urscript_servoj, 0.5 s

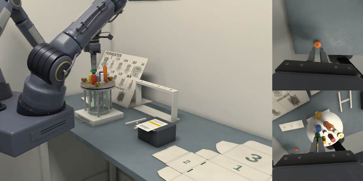R joints -1 50 39 82 -48 75 91, 506 -31 1017, 0 0 -100, -62 -78 0, 4. L joints 6 48 -9 95 -23 35 -17, 490 282 842, 0 0 -100, -40 -92 0, 16. Torso joints 568. Base. Camera -599 -899 1290, 84 47 -27, 49 -87 0
servoj([-0.0191, 0.8802, 0.6753, 1.4371, -0.8450, 1.3018, 1.5924]) # right
rq_move(245) # right
servoj([0.1048, 0.8417, -0.1589, 1.6605, -0.3945, 0.6076, -0.2994]) # left
rq_move(219) # left
set_torso([0.568])
set_base([0.000, 0.000, 0.0000])

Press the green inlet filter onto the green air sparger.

servoj([-0.0161, 0.9019, 0.6593, 1.4444, -0.8567, 1.2736, 1.5964]) # right
rq_move(255) # right
servoj([0.1055, 0.8447, -0.1576, 1.6537, -0.3933, 0.6130, -0.3007]) # left
set_torso([0.567])
set_base([0.000, 0.000, -0.0001])
